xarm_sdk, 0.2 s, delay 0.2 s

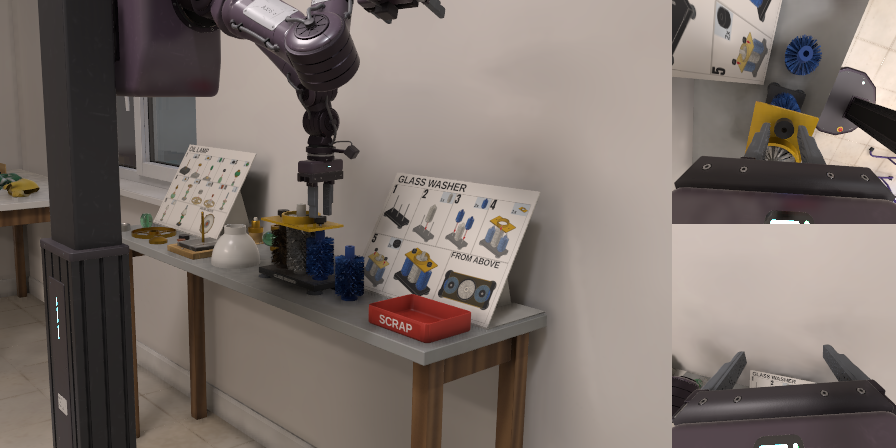R 474 -282 1357, 92 23 -32, 26 -96 5, 110. L 445 -22 926, 0 0 -100, -98 -19 0, 38. Base. Camera -641 -1403 1221, 62 76 -18, 77 -63 1
right.set_servo_cartesian([474.2, -282.0, 1357.4, 171.3, -70.9, 23.3])
right.set_gripper_position(850)
left.set_servo_cartesian([444.8, -22.2, 926.0, -180.0, 0.2, -79.0])
left.set_gripper_position(297)
base.move(0.0, 0.0, 0.0)

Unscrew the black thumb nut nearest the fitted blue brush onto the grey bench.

right.set_servo_cartesian([474.4, -282.0, 1357.2, 171.1, -70.9, 23.6])
left.set_servo_cartesian([444.8, -22.1, 919.4, -180.0, 0.2, -121.8])
